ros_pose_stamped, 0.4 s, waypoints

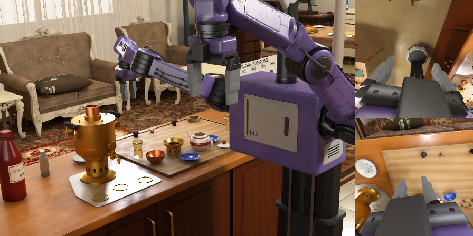R 54 -786 1142, 0 1 -100, -100 -10 0, 38. L 560 170 1409, 0 0 -100, 0 -100 0, 94. Base. Camera 1333 890 1684, -65 -70 -29, -73 69 -3
right_pose: {position: {x: 0.0543, y: -0.7862, z: 1.1420}, orientation: {x: -0.741, y: 0.671, z: 0.005, w: 0.005}}
right_gripper: {position: 0.0380}
left_pose: {position: {x: 0.5599, y: 0.1698, z: 1.4094}, orientation: {x: -1.000, y: 0.000, z: -0.001, w: 0.000}}
left_gripper: {position: 0.0940}
base: {forward: 0.0000, left: 0.0000, turn_left: 0.000}

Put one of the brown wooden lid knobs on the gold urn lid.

right_pose: {position: {x: 0.0070, y: -0.8166, z: 1.0001}, orientation: {x: -0.715, y: 0.700, z: 0.003, w: 0.000}}
left_pose: {position: {x: 0.5605, y: 0.1697, z: 1.4092}, orientation: {x: -1.000, y: 0.000, z: -0.001, w: 0.000}}
base: {forward: 0.0001, left: 0.0000, turn_left: 0.000}
